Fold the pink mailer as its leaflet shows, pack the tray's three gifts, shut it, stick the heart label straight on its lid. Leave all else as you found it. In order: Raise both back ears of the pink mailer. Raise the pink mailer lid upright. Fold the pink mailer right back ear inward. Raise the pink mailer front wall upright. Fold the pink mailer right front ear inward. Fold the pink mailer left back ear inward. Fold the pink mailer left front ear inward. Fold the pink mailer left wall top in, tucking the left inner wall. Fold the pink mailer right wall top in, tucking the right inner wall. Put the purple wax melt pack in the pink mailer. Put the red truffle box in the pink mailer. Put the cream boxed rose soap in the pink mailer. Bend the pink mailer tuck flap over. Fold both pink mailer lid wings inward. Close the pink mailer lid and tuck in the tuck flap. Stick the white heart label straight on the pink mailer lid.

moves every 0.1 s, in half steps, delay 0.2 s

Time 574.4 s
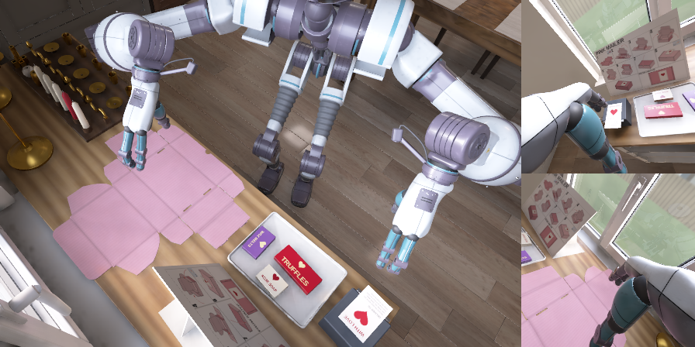C556 R440682397500600501464501407119t521486652i530630654m506630655e388685500 L584675334500600500535500594119t522514652i530370654m506370654e685680395

hold
R500496500 L500498500
R500490500e499484504 L500490500e496496499
R500480500e498470507 L500480500e494492500
R501470502e499460509 L501470502e494482500
R501464502e499456509 L501464502e494476500
R500456500e501450508 L500454500e494466500
R500448500e500446506 L500448500e491462499
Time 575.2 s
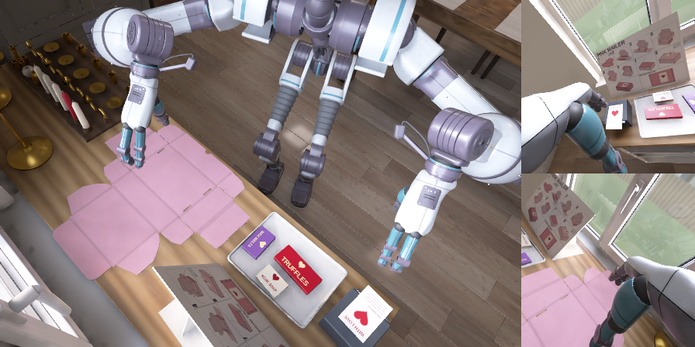C556 R440679397500600501464501407119t521486652i530630654m506630655e388680501 L584671334500600500535500594119t522514652i530370654m506370654e684678394

R500442500e501444502 L500442500e490460497
R500442500498500501500e501444502 L500444500498500501500e490460497
R500450500e501450502 L500450500e493462498
R500458500e501458504 L500458500e496466499
R500462500e501458504 L500460500e496464501
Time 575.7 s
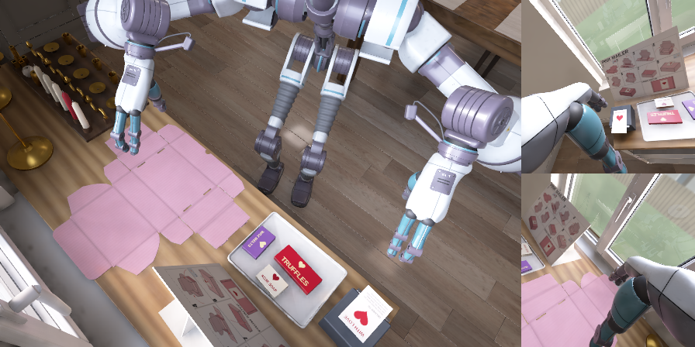C556 R440665397500600500464500407119t521486652i530630654m506630655e388665501 L584657334500600499535501593119t522514652i530370654m506370654e682668394

R500462500e501458504 L500462500e496464501
R500460500e501458504 L500462500e496464501
R500460500e501458504 L500460500e496464501
R500460500e501456504 L500458500e496462501
R500460500e501458504 L500460500e496462501
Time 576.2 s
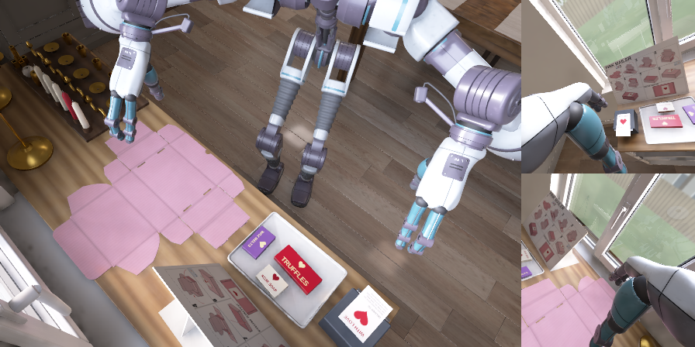C556 R440654397499600500464500407119t521486652i530630654m506630655e389654502 L584646334500600499535501594119t522514652i530370654m506370654e681659394

R500458500e501456504 L500458500e497462503
R500454500e501452504 L500454500e497458503
R500454500e502452506 L500454500e497458503
R500454500e502450506 L500454500e497456503
R500456500e503450508 L500456500e498456505
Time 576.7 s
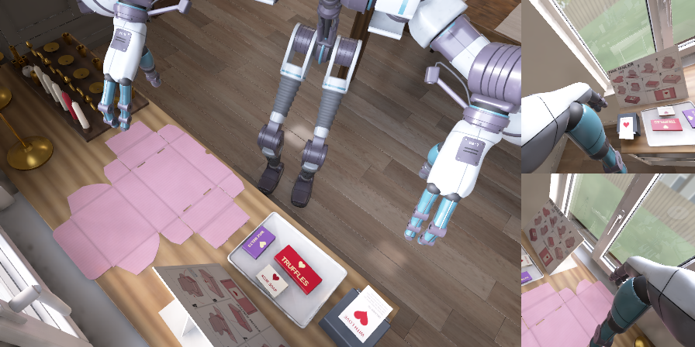C556 R440643397499600500464500407119t521486652i530630654m506630655e389643503 L584635334500600499535501594119t522514652i530370654m506370654e680648394

R500454500498500501500e503448509 L500454500e500454506
R500454500e503448509 L498454501e498454507
R501454502e503448509 L499454503498500501500e499454509
R501454502e505448509 L501454502e499456511
R501456502e506446511 L501456502e499454511
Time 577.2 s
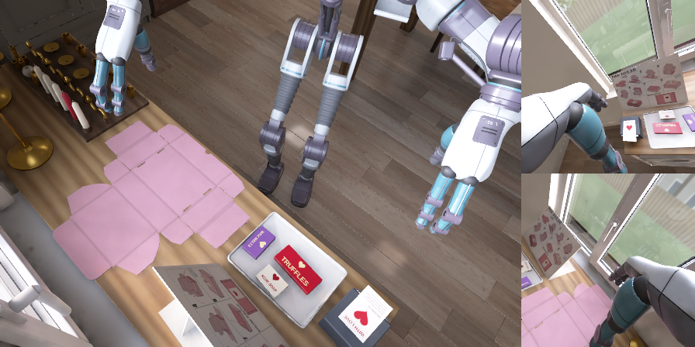C556 R440631397499600499464499407119t521486652i530630654m506630655e390630505 L584623334500600499535501594119t522514652i530370654m506370654e679637395

R500454500e506444511 L500454500e498452511
R500456500e506444513 L500456500e498452511
R500458500e509446514 L500458500e498454513
R500460500e510446516 L500460500e497456516
R500464500e510446518 L500466500e498456518
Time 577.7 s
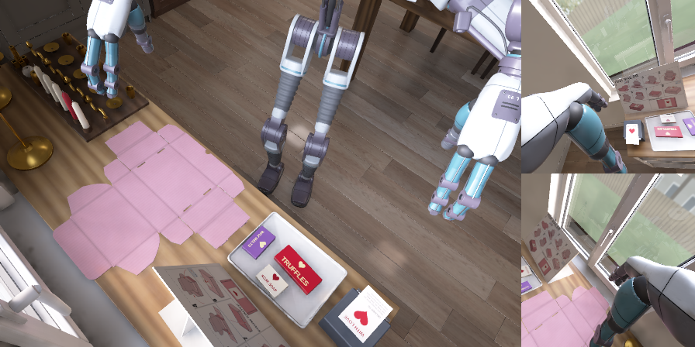C556 R440619397499600499464499407119t521486652i530630654m506630655e392615507 L584611334499600498535502594119t522514652i530370654m506370654e679625398

R500476500e511452520 L499476498502500499500e498462520
R499488498502500499500e512466515 L499488498e496474518
Re507480508 L499498498e495490510
R499506496502500499500 L499508498502500499500e495504504
R499508498
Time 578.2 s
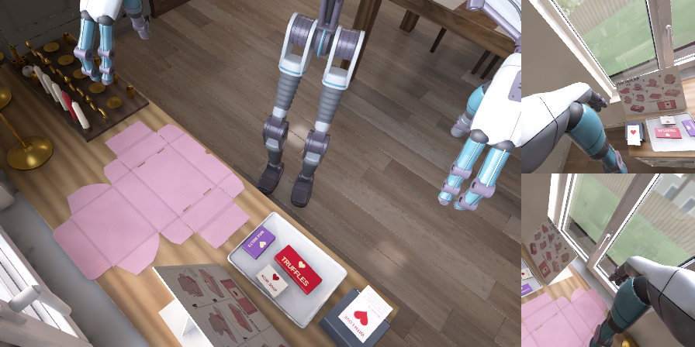C556 R440611397499600500464499407119t521486652i530630654m506630655e394603511 L584603334499600499535501593119t522514652i530370654m506370654e678614402

L499490498
hold
L501496502
B500500498
B500499488
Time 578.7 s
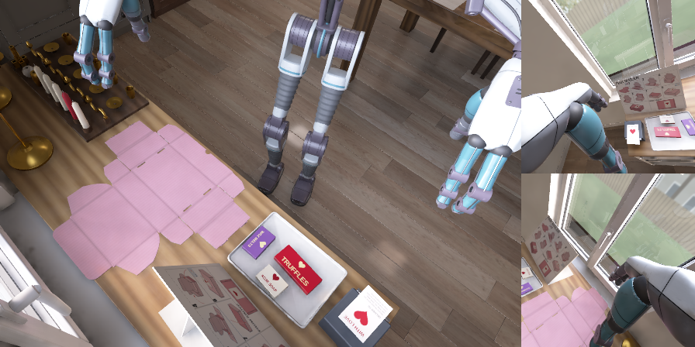C556 R440613396500600501464501407119t521486652i530630654m506630655e395602512 L584605333500600500536500593119t522514652i530370654m506370654e677615403

B499497472
B499495455
B498494442
B498493433
B498492429
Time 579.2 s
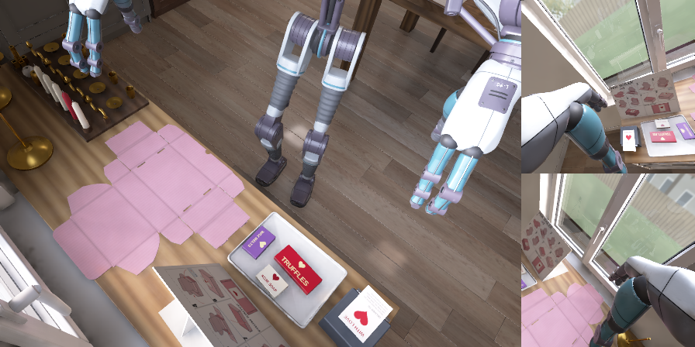C556 R432613406499600501458501409119t521486652i530630654m506630655e394602524 L571605332499600500542500591119t522514652i530370654m506370654e668615396

B498492431
B498493438
B498495450
B499497465
B500499483
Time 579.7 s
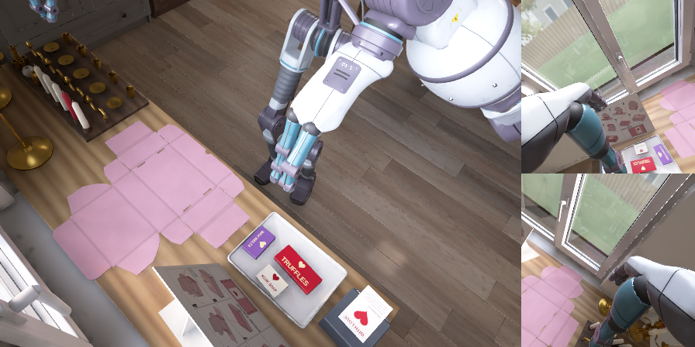C556 R404613443500600501437500422119t521486652i530630654m506630655e396602567 L522605339500600500562500578119t522514652i530370654m506370654e632615376

hold
hold
hold
hold
hold
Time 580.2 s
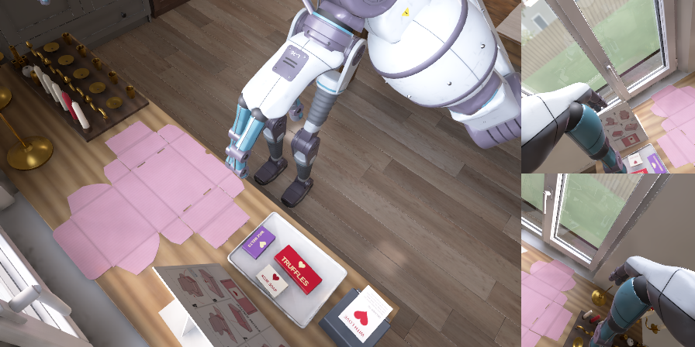C556 R399613454500600501432500426119t521486652i530630654m506630655e399602578 L510605342500600500567500574119t522514652i530370654m506370654e622615373

hold
hold
hold
hold
R500502500 L500500500
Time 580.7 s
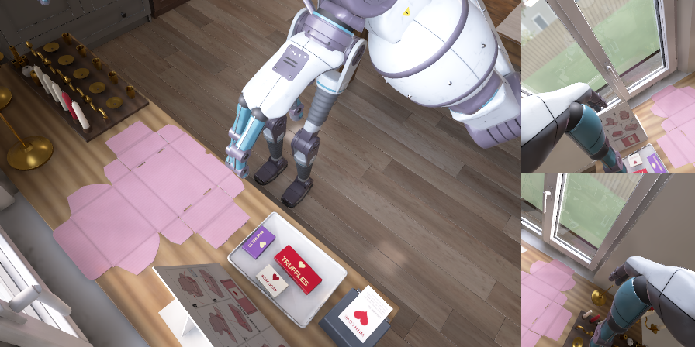C556 R399612454500600501432500426119t521486652i530630654m506630655e399602578 L510605343500600500567500574119t522514652i530370654m506370654e622615373

R501504497499502496500
R506510494497504491500
R511516488495504485500
R513524483493506479500e503506501
R517528477492510471500e502506499
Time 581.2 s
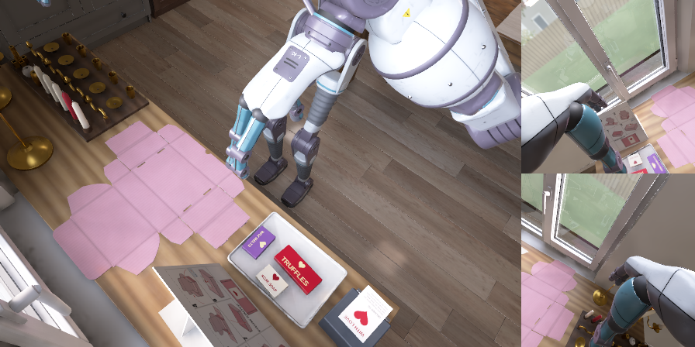C556 R400613453503600500431502427119t521486652i530630654m506630655e399603578 L510605343500600500567500574119t522514652i530370654m506370654e622615373

R521530474490514465500e502510499
R526534470489516462500e502518499
R527536467489518455500e504520499
R530534464489522449500e504520499
R533532459489526443500e504520501
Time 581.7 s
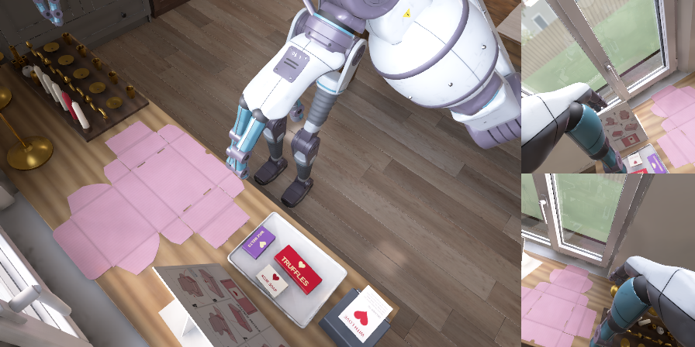C556 R406621447528596491427515434119t521486652i530630654m506630655e400606577 L510605342500600500567500574119t522514652i530370654m506370654e622615373

R534532457489530436500e504524499
R534524452489534430500e506524498
R532516451491538425500e506524498
R530508447494540420500e504522494
R525500443496542415500e504522492
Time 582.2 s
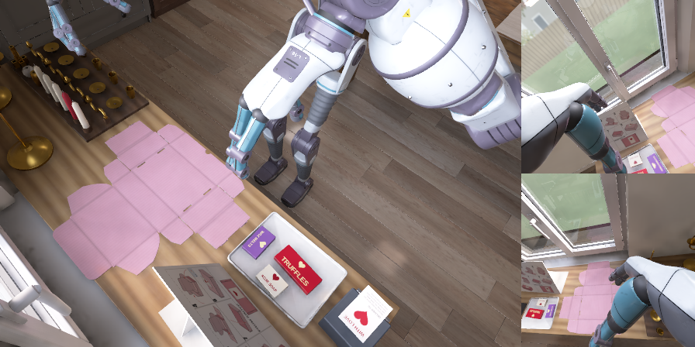C556 R416628435568567471429549449119t521486652i530630654m506630655e401612576 L510605342500600500567500574119t522514652i530370654m506370654e622615373

R521490438499544410500e504520488
R513480434502544406500e504516486
R505478435505544405500e502512482
R494478434509544402500e500510481
R484476434512544401500e499508479
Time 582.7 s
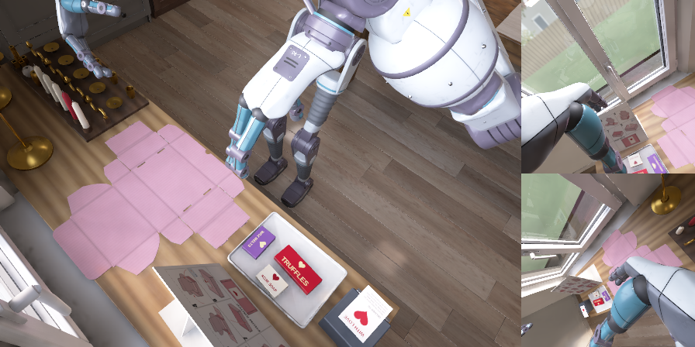C556 R423624418580506440469590468119t521486652i530630654m506630655e402617573 L510604342500600500567501574119t522514652i530370654m506370654e622615373

R472484436516542399500e500508477
R460492438517542397500e500506477
R450508441521542395500e500504475
R444526447523542395500e498506475
R437540452526542396500e499504477
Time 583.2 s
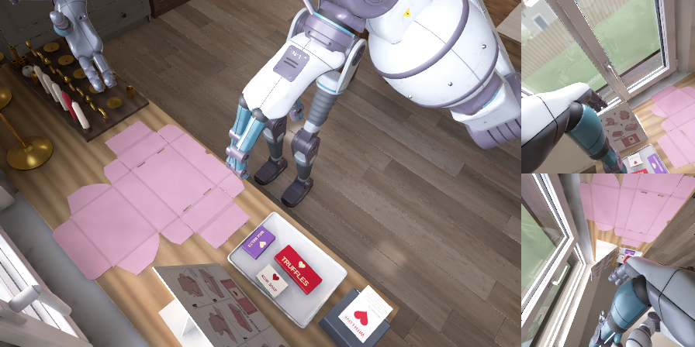C556 R416617400532461414543587477119t521486652i530630654m506630654e402619567 L510604342500600500567501574119t522514652i530370654m506370654e622615373

R437556458526540396500e500504475
R437566465526540398500e500502475
R442582473527540400500e500502477
R447592480526540402500e500502477
R453596487524542405500
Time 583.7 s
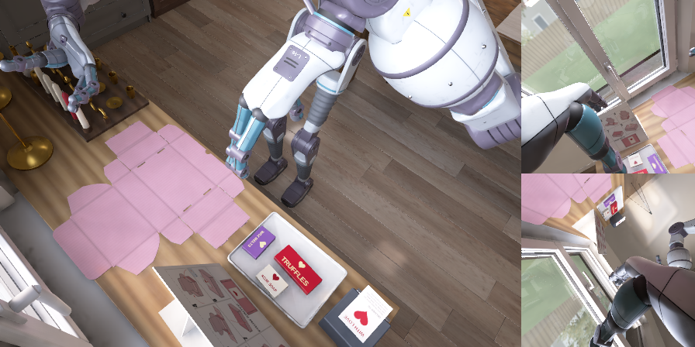C556 R397630388467484407590525464119t521486652i530630654m506630654e401620560 L510604342500600500567500574119t522514652i530370654m506370654e622615373

R460602495526542409500
R473604501525540413500
R479598505523540420500
R487596511521540427500
R493590515521538431500e500496481
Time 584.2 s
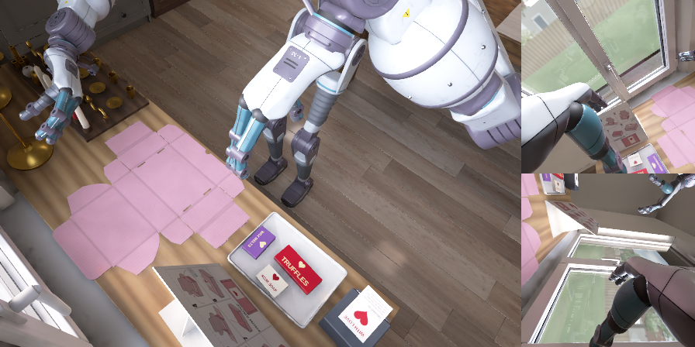C556 R385658386447543427565467432119t521486652i530630654m506630654e402621554 L510605342500600500567500574119t522514652i530370654m506370654e622615373

R500582517521536438500e497490480
R501570516519534445500e498490482
R508568518517532450500e500496483
R508556516515530457500e499494485
R510546516515526463500e499494485
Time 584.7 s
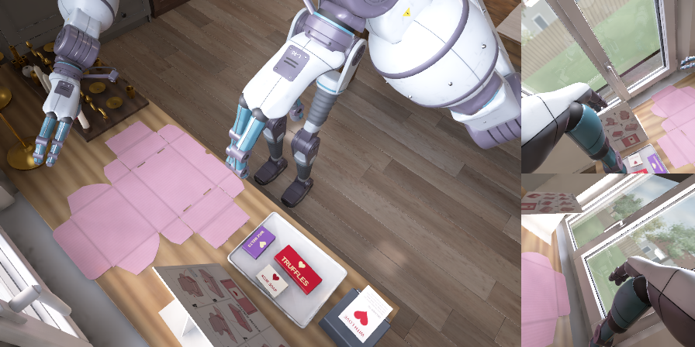C556 R384682391465582455513457411119t521486652i530630654m506630654e402621549 L510605342500600500567500574119t522514652i530370654m506370654e622615373

R512544515514522468500e499496485
R508534512510520473500e499496490
R506524511508516480500
R506520511507512485500
R504510505506508492500
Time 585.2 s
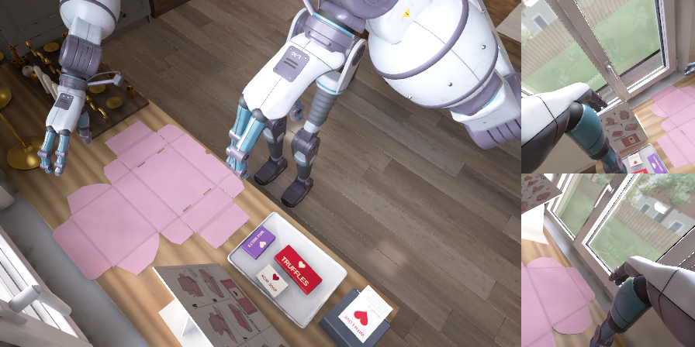C556 R387695395487595471479468407119t521486652i530630654m506630654e402620545 L510605342500600500567500574119t522514652i530370654m506370654e622615373

R503504503502504495500
hold
hold
hold
R497520484t500503501i500497501m500497500 L485528499500502500500t500497501i500503501m500503500
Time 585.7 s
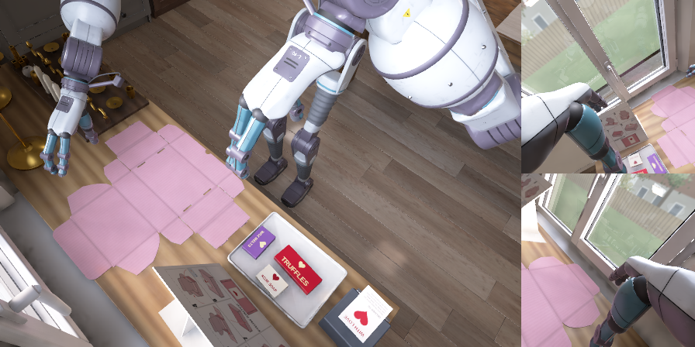C556 R388698397493597475471474408119t521486652i530630654m506630654e402620545 L510605342500600500567500574119t522514652i530370654m506370654e622615373

R491542469t500506501i500494501m500493500 L466556499499504503500t500494501i500506501m500507500
R486564452t500509501i500491501m500490500 L446586497497506503500t500491501i500509501m500510500
R475566447501500502500t500511501i500490500m500489500e520520430 L436596492495508504500t500490501i500510500m500511500
R483568462t500511500i500490500m500489500 L428604495496512506500t500489500i500510500m500511500
R490566484t500511500i500490500m500489500 L427604498496514506500t500489500i500510500m500511500
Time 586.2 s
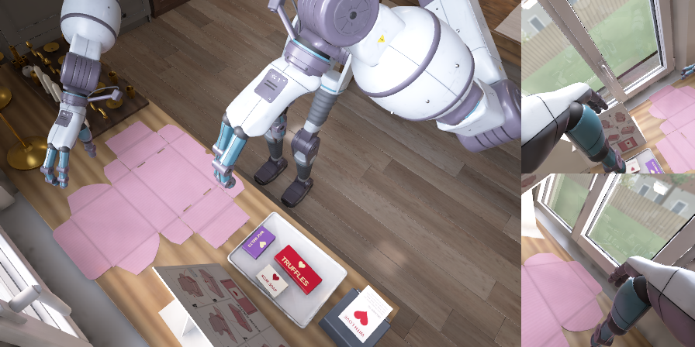C556 R386707390493597475471474408107t522494653i530621655m506622654e404624538 L502617342498600498570502572108t522506653i530379655m506378654e620620374

R497546499t500502500i500499500m500499500 L429604501494514506500t500498500i500501500m500501500
Rt500512500i500492500m500495500 L429604501494514508500t500488501i500508501m500505500
R500496500t500502500i500499500m500498500 L428604499494514508500t500498500i500501500m500502500
Rt500503500i500496500m500495500 L428606495494514508500i500503500m500504500
Rt500505500i500496500m500496500 L428608495492514509500i500497499m500501500e471548521
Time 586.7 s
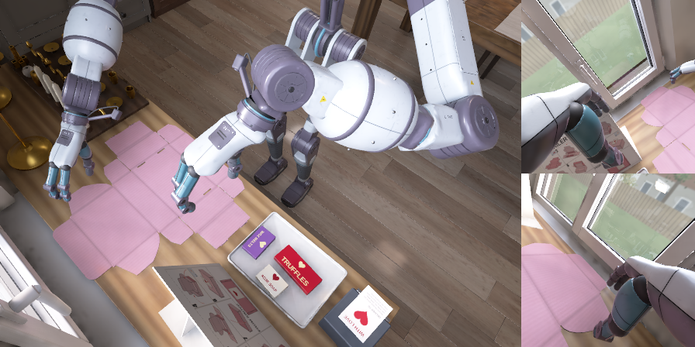C556 R384718387492597475471474408083t522508654i530610655m506612654e408628529 L483644341493600495577508563084t522493654i530390655m506388654e613634378

Rt500516500i500489500m500494500 L427608496493514511500t500490500i500506500m500505500
Rt500499500i500501500m500499500 L427606498495514510500t499500500i500499500m500501500
Ri500504500m500502500 L427606498494514508500t500499500i500501500m500501500
L427606498494514508500t500505500m500498500
L427606496495514510500
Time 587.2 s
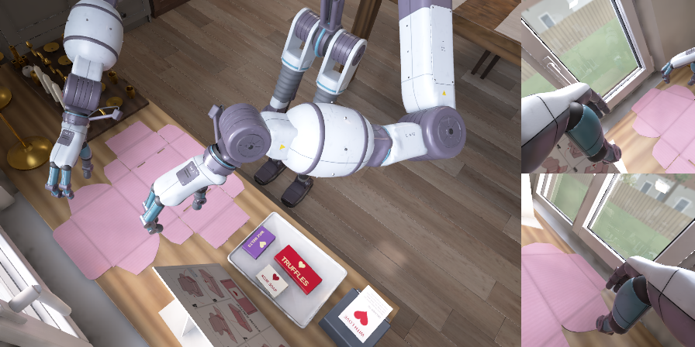C556 R384718387492597476471474408070t522515654i530605655m506606654e408629529 L464671340486599492584516552077t521489654i530392655m506393654e604647383

L428606495495514510500
L428606495494512508500
L433606496496510508500
L437604496498508507500e440520523
L457596498498506505500
